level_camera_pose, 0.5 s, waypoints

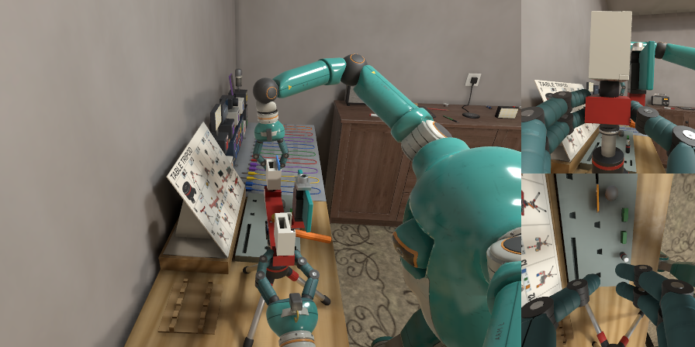R 43 487 967, 11 99 -1, 99 -11 -2, 16, tips 0 -17 145, 12 16 146, -12 16 146. L 51 471 528, -11 -34 94, 99 0 11, 35, tips 0 27 145, 12 -26 146, -12 -25 146. Base. Camera 747, 1 47 88, 100 -1 0
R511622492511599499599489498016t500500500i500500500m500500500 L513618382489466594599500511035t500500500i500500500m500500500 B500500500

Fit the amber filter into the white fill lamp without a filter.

R511645511510599499599489493015 L513618383489467594599500512021t500465484i500527490m500529487
